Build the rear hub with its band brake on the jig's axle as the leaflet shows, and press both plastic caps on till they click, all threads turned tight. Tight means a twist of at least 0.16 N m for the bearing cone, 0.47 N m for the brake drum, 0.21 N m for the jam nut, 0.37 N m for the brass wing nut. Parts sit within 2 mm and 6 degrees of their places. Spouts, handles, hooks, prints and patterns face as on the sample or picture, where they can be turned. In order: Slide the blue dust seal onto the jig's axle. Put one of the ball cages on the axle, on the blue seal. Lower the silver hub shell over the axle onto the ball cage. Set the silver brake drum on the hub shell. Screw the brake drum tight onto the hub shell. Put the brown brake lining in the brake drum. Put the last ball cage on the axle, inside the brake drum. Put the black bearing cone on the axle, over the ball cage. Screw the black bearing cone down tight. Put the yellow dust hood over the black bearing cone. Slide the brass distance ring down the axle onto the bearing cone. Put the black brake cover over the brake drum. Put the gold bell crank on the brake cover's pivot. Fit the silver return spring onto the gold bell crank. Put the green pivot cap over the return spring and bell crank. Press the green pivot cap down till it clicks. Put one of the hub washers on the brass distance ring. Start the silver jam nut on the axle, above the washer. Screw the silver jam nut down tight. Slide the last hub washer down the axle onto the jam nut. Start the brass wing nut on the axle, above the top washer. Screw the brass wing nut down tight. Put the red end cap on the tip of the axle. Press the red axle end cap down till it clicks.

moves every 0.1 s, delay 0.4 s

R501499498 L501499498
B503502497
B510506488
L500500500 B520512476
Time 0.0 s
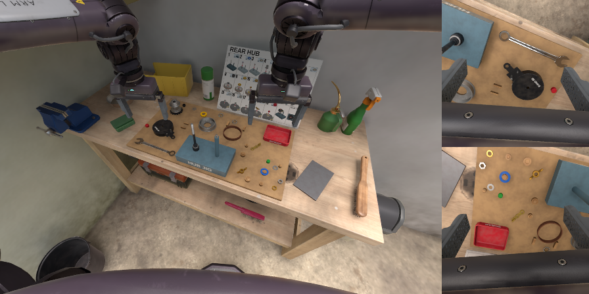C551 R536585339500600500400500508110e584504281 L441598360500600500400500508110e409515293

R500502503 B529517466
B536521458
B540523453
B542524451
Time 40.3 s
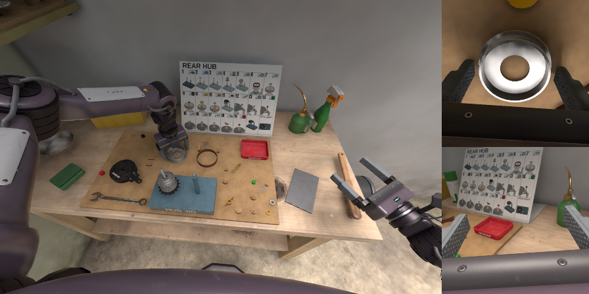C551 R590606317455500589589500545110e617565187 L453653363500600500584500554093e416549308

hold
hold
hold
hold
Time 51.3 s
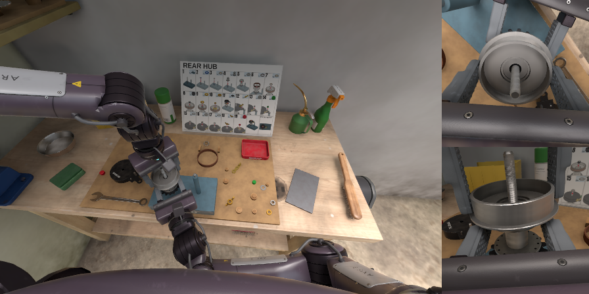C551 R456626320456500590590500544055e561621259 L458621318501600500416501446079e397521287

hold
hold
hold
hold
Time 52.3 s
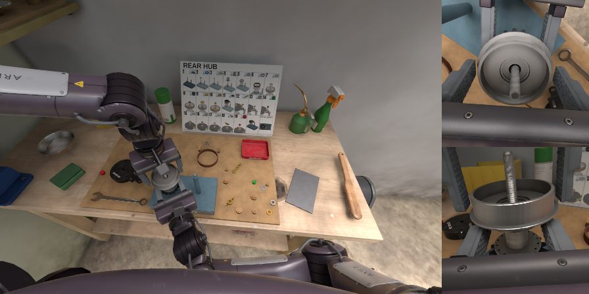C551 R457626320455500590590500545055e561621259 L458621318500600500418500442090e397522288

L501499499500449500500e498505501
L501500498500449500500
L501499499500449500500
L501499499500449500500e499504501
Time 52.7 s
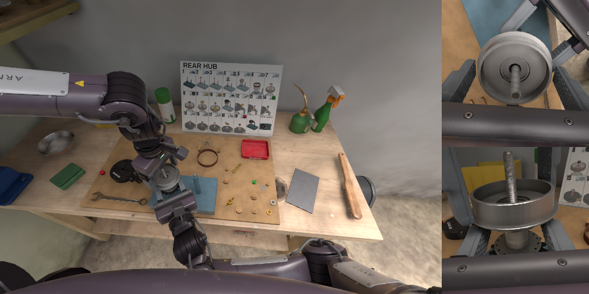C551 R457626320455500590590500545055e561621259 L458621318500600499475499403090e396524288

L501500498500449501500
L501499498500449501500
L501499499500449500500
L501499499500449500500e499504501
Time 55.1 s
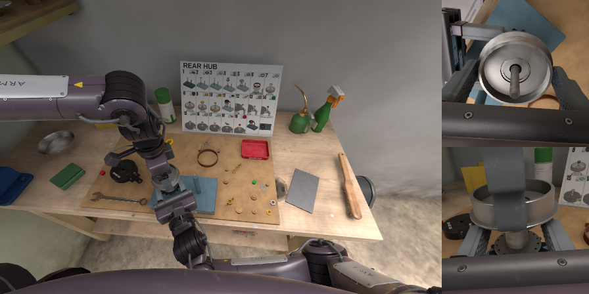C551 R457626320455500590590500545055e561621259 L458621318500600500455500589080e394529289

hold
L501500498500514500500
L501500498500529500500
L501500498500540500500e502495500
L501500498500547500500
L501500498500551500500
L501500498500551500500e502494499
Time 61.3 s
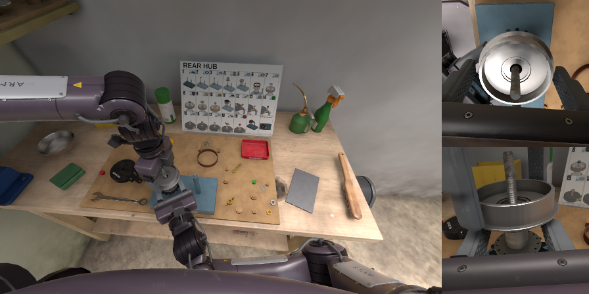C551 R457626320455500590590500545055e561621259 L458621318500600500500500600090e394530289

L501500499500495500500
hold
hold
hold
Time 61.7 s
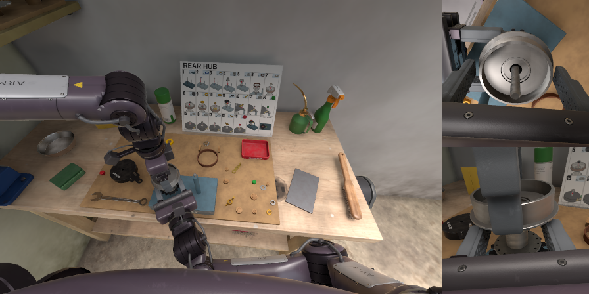C551 R457626320455500590590500545055e561621259 L458621318500600500456500590090e395528289

hold
L501499498500500500494
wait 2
L501499498500514500500
L501499498500529500500e502496500
L501499498500540500500
L501499498500547500500
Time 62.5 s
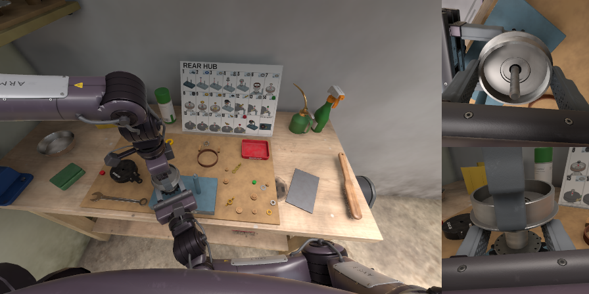C551 R457626320455500590590500545055e561621259 L458621318500600500456500590079e395528289

L501499498500551500500e503494500
L501499498500551500500
L501499498500551500500
L501499498500551500500e504494500
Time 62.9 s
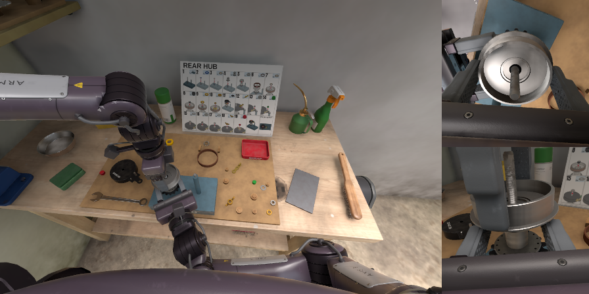C551 R457626320456500590590500544055e561621259 L458621318500600500501500600079e395527288

L501499498500551500500
L501499498500552500500
L501499498500552500500e504493499
L501499498500551500500
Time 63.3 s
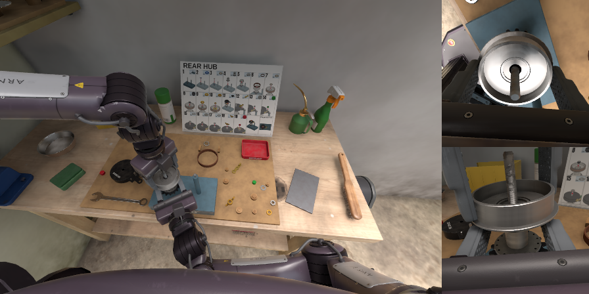C551 R457627320456500590590500544055e561621259 L458621318500600500570500571079e396524288

L501499498500551500500e499503501
L501499498500551500500
L500499498500551500500
L500499498500551500500
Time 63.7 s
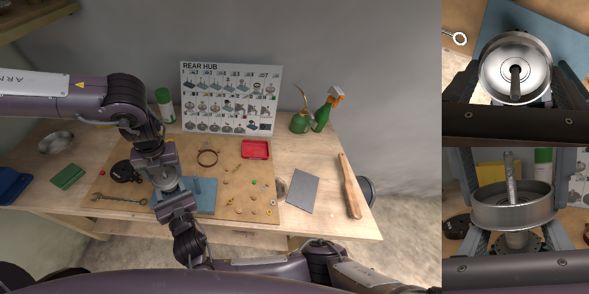C551 R457626320456500590590500544055e561621259 L458621318500600500600500501079e397521288

L501499498500551500500e500503501
L501499498500551500500
L500499498499551500500
L500499498500551500500
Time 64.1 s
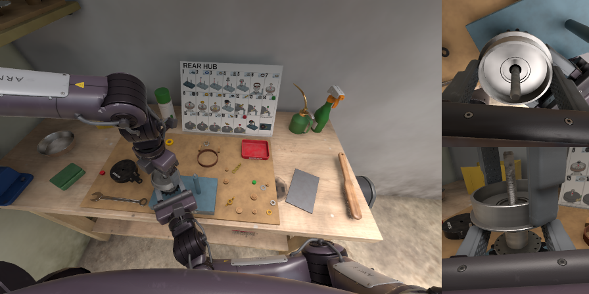C551 R457627320455500590590500545055e561621259 L458621318500600500573500431079e397522288

L501499498500550500500e499503501
L501499499500550500500
L500499499499551500500
L500499499500550500500
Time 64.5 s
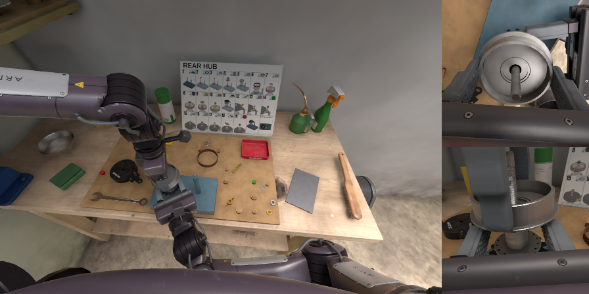C551 R457626320455500590590500545055e561621259 L458621318500600500504500400079e397522288

L501499498500541500500
L501499498500530500511
L501499499500516500500
hold
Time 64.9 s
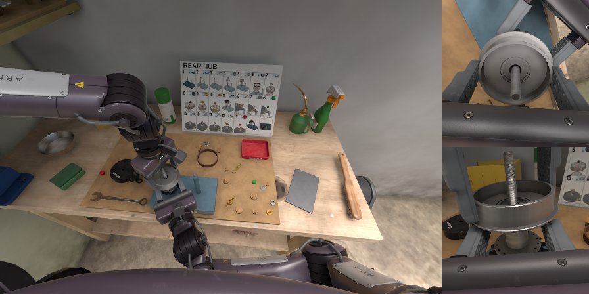C551 R457626320455501590590500545055e561621259 L458621318500600500434500425079e397522288

hold
L501499499500500500500
hold
hold
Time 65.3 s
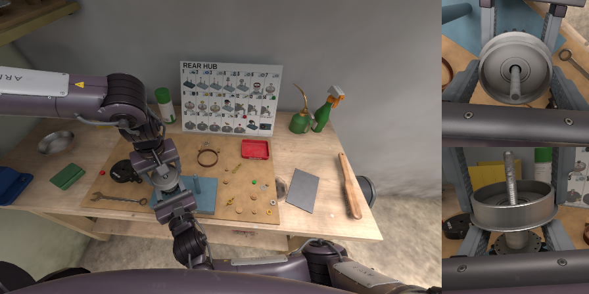C551 R457626320456500590590500544055e561621259 L458621318500600500411500455089e397521288

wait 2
L501499499500486500500
L501499499500471500500
L501499499500460500500e499503501
L501499499500453501500
L501500498500450501500
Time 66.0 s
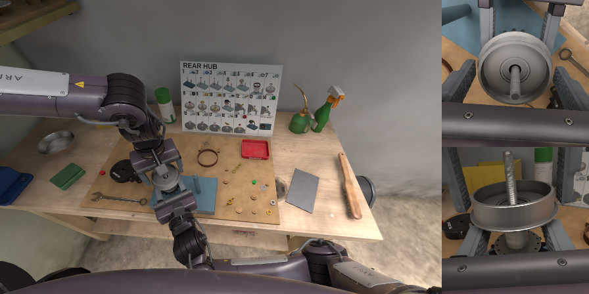C551 R457626320455500590590500545055e561621259 L458621318500600500415500448090e397522288

L501500498500449500500
L500499499500449500500e498506501
L501499499500449500500
L501499499500449500500
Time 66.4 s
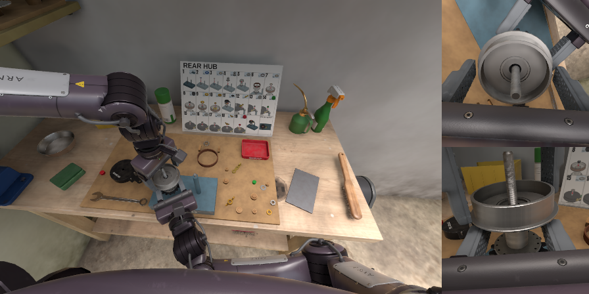C551 R457626320455500590590500545055e561621259 L458621318500600500467500406090e397524288

L501499499500450500500e499504501
L501499499500450500500
L501500498500449501500
L501500499500449501500e500504502
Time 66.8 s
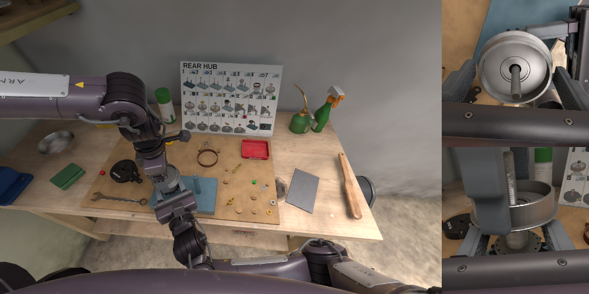C551 R457626320455500590590500545055e561621259 L458621318500600499542499409090e395527289

L501499499500449500500
L501499499500449500500
L501499498500449501500e501501502
L501499499500449501500e502492500
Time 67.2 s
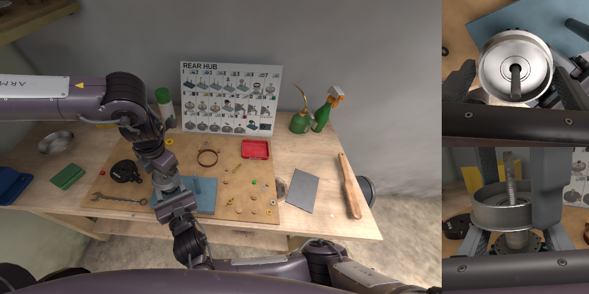C551 R457626320455500590590500545055e561621259 L458621318500600499593500464090e395528289

L501499499500450500500
L501499499500449500500e499502500
L501500499500449500500
L501499499500449501500
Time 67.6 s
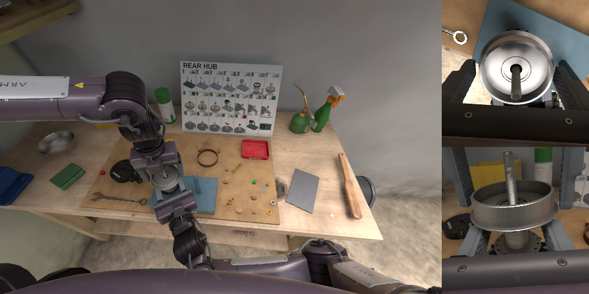C551 R457626320455500590590500545055e561621259 L458621318500600499592500539090e395528289

L501499498500449501500e503495501
L501499498500450500500e503492499
L501499499500451500500
L501500499500459500500
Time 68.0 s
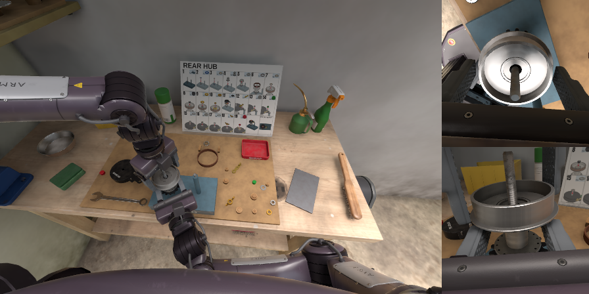C551 R457626320455500590590500545055e561621259 L458621318500600499538500592090e394530289

L501500499500471500484
L501499499500484500500
hold
hold
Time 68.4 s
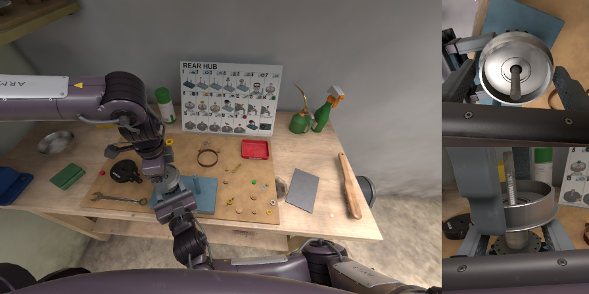C551 R457626320455500590590500545055e561621259 L458621318500600500469500595090e394529289

hold
hold
L501499498500500500494
hold
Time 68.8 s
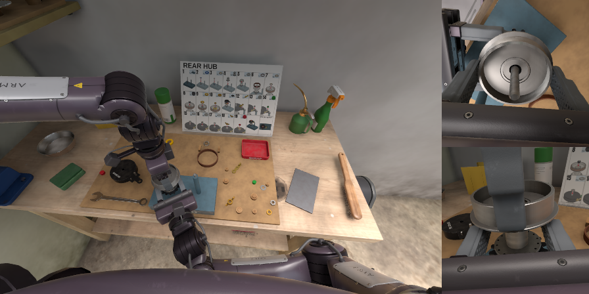C551 R457626320456500590590500544055e561621259 L458621318501600500456500590079e394530289

hold
L501499498500514500500e503494500
L501499498500529500500
L501499498500541500500
L501499499500549500500
L501499498500552500500e503494500
L501499498500553500500
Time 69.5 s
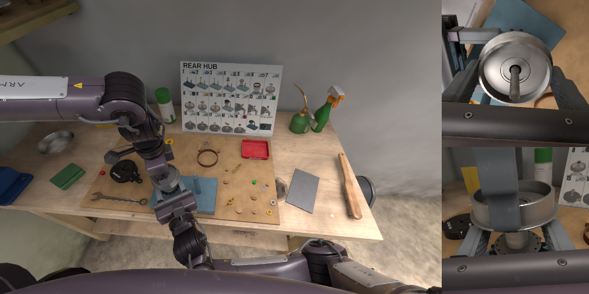C551 R457626320456500590590500544055e561621259 L458621318501600500475500597079e394528288

L501499498500553500500
L501499498500552500500
L501499498500552500500e503493500
L501499498500553500500
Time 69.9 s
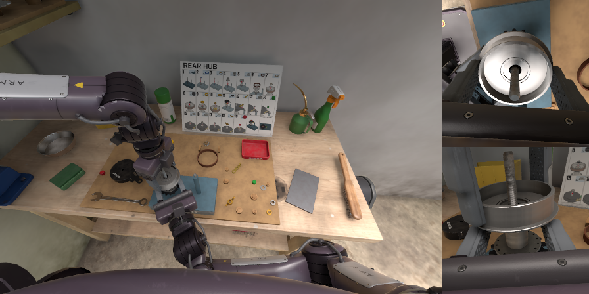C551 R457626320455500590590500545055e561621259 L458621318500600500550500587079e395527288

L501499498500553500500
L501499498500553500500e503493499
L501499498500553500500
L501499498500553500500
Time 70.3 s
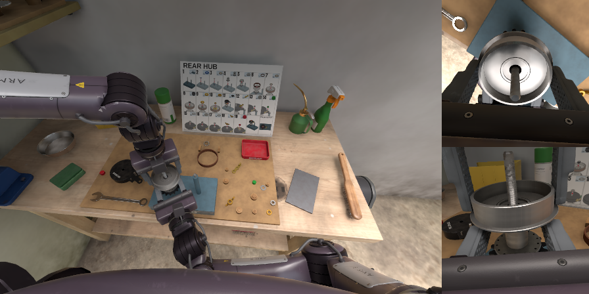C551 R457627320455500590590500545055e561621259 L458622318500600500597500525079e396524288

L501499498500552500500e499504501
L500499498500552499500
L500499498499553499500
L501499498500552500500
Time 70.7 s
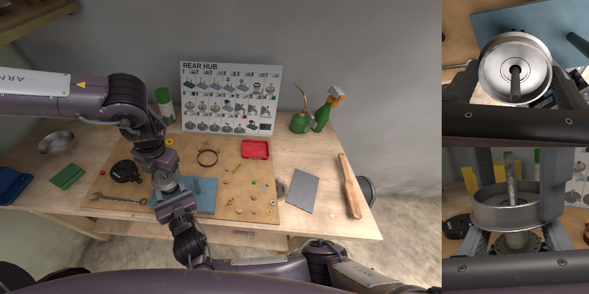C551 R457626320455500590590500545055e561621259 L458621318500600500586500448079e397522288

L501499498500547500500e500503501
L501499498499541500500
L500499498499534500500
L500499498500528500500
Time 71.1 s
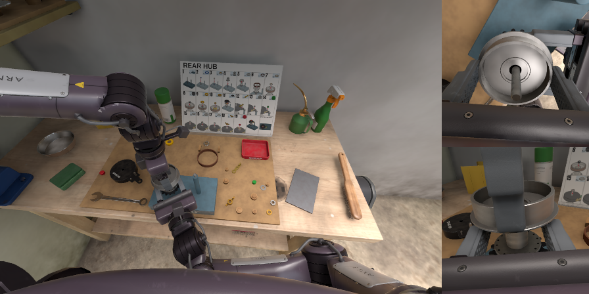C551 R457626320455500590590500545055e561621259 L458621318500600500523500403079e397522288

L500499498500523500500
L500499498499519500500
L501499499499516500500
L501499498500513500500
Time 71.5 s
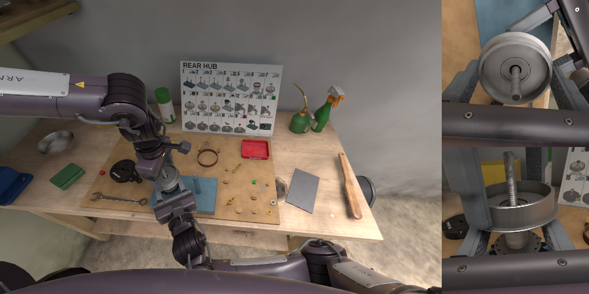C551 R457626320456500590590500544055e560621259 L458621318500600500471500404079e397522288

L500499498500510500500
hold
hold
hold
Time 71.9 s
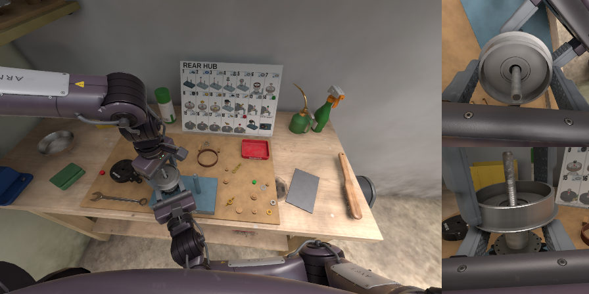C551 R457626321459500591591500541055e559621258 L458621318501600500453500412080e397522288

L501499498500502501500
R500499499500497500515 L501499498500501501500
R500499499500497500500
L501499498500501500500
hold
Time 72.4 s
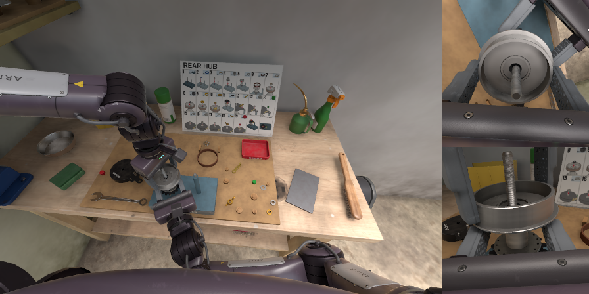C551 R457626320458500591591500542055e559621258 L458621318501600500451500413079e397522288

hold
hold
hold
hold
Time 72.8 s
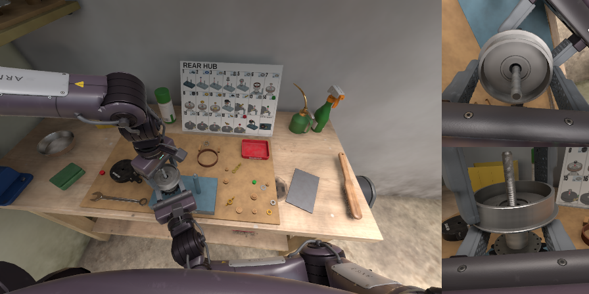C551 R457626321457500590590500543067e560621259 L458621318500600500451500413079e397522288

L500499498
hold
hold
hold
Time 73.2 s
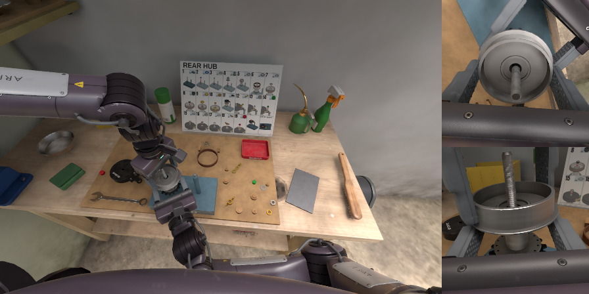C551 R457626321456500590590500544070e561621259 L458621318500600500451500413079e397522288

hold
L500499498500500501511
hold
hold
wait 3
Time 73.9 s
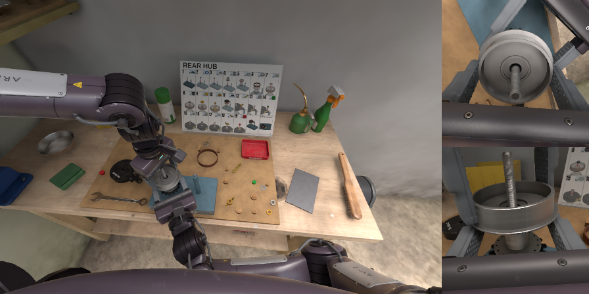C551 R457626320456500590590500544070e561621259 L458621318501600500451500413079e396522287

hold
hold
R504499494 L502493499
R507499488 L501486499
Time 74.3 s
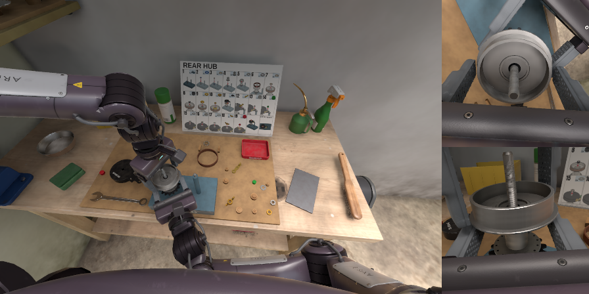C551 R457626321456500590590500544070e561621259 L457621318500600500451500413090e397522288

R511499479 L501478498
R516499471500500502500 L502472499500500500511e500487492
R524498466496500510500 L504468502
R532498467492500517500e530504472 L507470507500499500500
R541498486494500513500e539498479 L517480520500497500500
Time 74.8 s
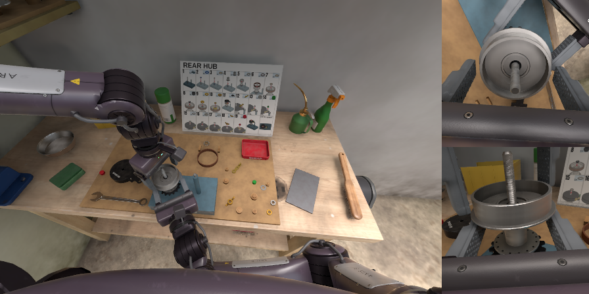C551 R458626317456500590590500544070e563622257 L458617318500600500451500413090e396520285

R546497506e545488497 L527492533500495500500
R549496518e546481507 L530507540500494501500
R549496519500500500500e546477507 L530517540500493500500
R548494515e545474504 L527523536500493500500
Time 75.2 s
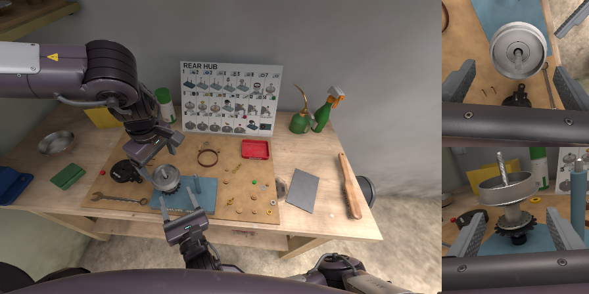C551 R470626304455500590588518544070e576622248 L460605321501600500452500412101e400515286

R548493511e545470501 L525526533501493500500
R549492509 L524530531501493500500
R549491508 L522534529501493500500
R550490507 L519539526501493500500
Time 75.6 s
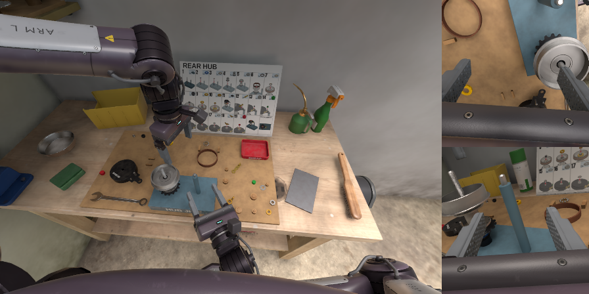C551 R490625311456500590588520544070e596613250 L472609337500600499461499408101e416516297

R550490504 L515542522501493500500
R549489501501500498500 L510543516501494499500
R548489499502500496500 L505540509501495499500
R548488499503500494500 L501530503501497500500
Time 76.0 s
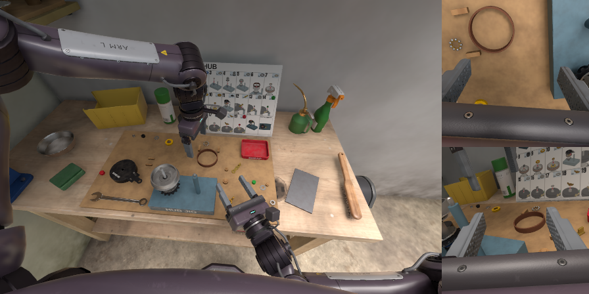C551 R512621316456500590588520544070e615596246 L482623351500600499470499404101e431526308

R548488498504500493540 L499519500
R549488498504501493500 L498508499
R549487499504501493500 L498502499
R548487499504500494500
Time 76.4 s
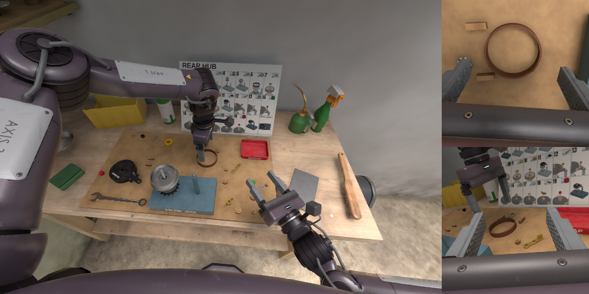C551 R534616316455500589588516544070e627575236 L487641357500600499479499402101e438537311

R549488499503500495500
R549489499
R548489499e496474479
R545489499e496479483
